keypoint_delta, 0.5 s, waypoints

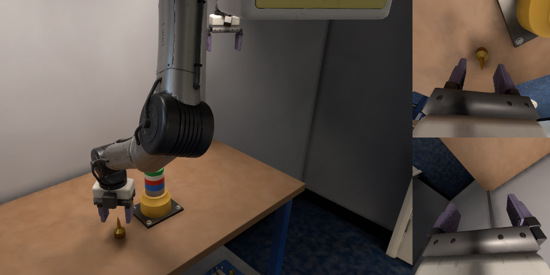R 64 209 1162, 0 100 0, -97 0 -24, 94. L -227 574 702, 0 100 0, 100 0 -4, 55. Base. Camera 647, 1 43 90, 100 -2 0

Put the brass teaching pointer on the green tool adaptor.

R500500500 L500554501465500501539501498 B500500500
